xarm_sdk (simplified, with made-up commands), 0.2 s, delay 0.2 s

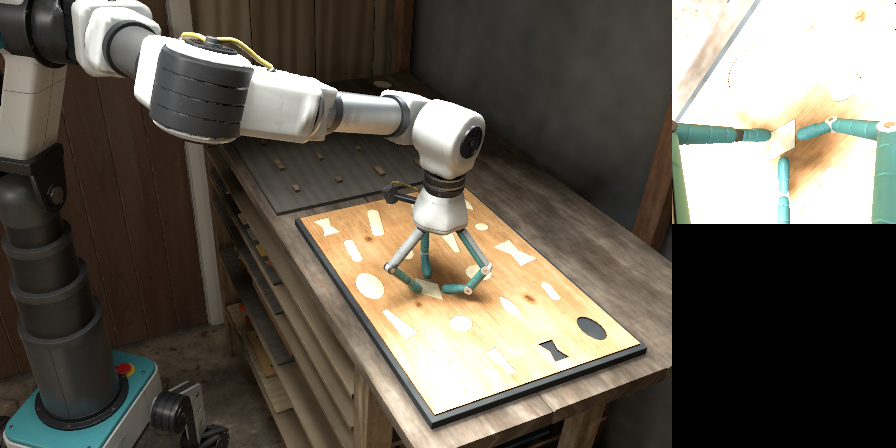R 13 -736 0, -2 2 -100, 77 -64 -3, 38, tips 0 -25 167, 23 12 167, -22 12 167. Base. Camera -854 -833 716, 80 23 -56, 28 -96 0
arm.set_servo_cartesian([12.9, -736.4, -0.1, -178.1, -0.2, 50.0])
arm.set_gripper_position(185)
arm.move_thumb(0.0, -25.3, 166.9)
arm.move_index(22.6, 12.0, 167.0)
arm.move_middle(-22.2, 12.4, 166.9)
base.move(0.0, 0.0, 0.0)

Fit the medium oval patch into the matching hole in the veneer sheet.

arm.set_servo_cartesian([13.5, -736.4, 12.3, -178.1, -0.2, 49.9])
arm.set_gripper_position(195)
arm.move_thumb(0.0, -26.2, 167.9)
arm.move_index(22.6, 12.0, 167.2)
arm.move_middle(-22.2, 12.3, 167.1)
base.move(0.0, 0.2, 0.0)
